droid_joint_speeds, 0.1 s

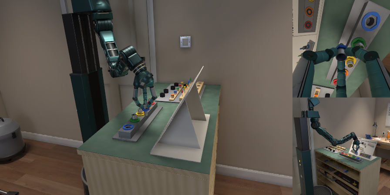R joints 43 42 79 23 -88 149, 511 -348 985, 0 1 -100, -99 12 0, 17, tips 0 -17 151, 15 8 151, -15 9 152. Torso joints 706. Base. Camera 905 -1141 1332, -41 85 -33, 91 42 -7

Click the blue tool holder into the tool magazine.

[0.39, 0.09, -0.28, 0.04, 0.22, -0.10, 0.90, 0.000, 0.000, 0.000, 0.000, 0.000, 0.000, 0.000, 0.000, 0.000, 0.000, 0.000, 0.000, 0.00]
